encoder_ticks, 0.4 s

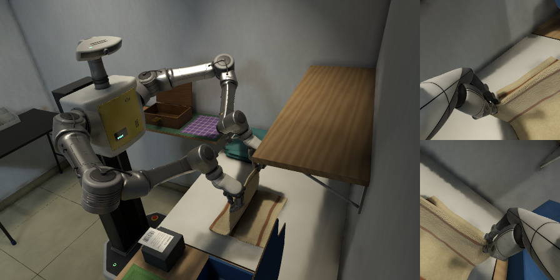R joints 76 46 -88 110 41 -70 92, 677 -83 162, -1 0 -100, 100 1 -1, 0, tips 17 42 134, 26 54 136, 3 51 134, -11 50 131. L joints 86 56 -106 112 42 -55 98, 683 168 160, -1 0 -100, -100 0 1, 0, tips 17 -41 135, 25 -56 136, 7 -56 136, -11 -51 131. Torso joints 724. Base. Camera 1002 -753 904, -44 74 -52, 88 46 -10
2912,2572,1050,3299,2518,1249,3100,0,17,42,134,26,54,136,3,51,134,-11,50,131,3029,2687,846,3322,2520,1424,3163,0,17,-41,135,25,-56,136,7,-56,136,-11,-51,131,724,0,0,2048

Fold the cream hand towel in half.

2903,2592,1046,3379,2464,1200,3151,0,22,81,112,19,30,124,5,41,129,-11,52,132,3024,2716,842,3399,2451,1379,3219,0,23,-85,111,19,-30,123,5,-42,128,-11,-51,131,729,0,0,2048
